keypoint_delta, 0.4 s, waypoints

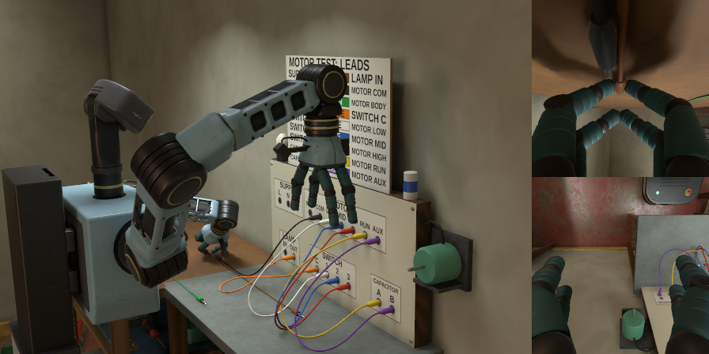R 91 307 1184, 0 100 0, -46 0 89, 112, tips 19 -66 131, 19 66 131, -19 66 131, -19 -66 131. L -204 661 2124, -34 64 69, -90 0 -44, 7, tips 18 11 130, 19 -12 129, -19 -7 127, -19 6 127. Base. Camera 691, -1 20 98, 100 3 0

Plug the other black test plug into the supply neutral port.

R500500499499500501499500501i500500500m500500500r500500500 L500470500506500502493500496t500498500i500504499m500498501r500502501 B500500500
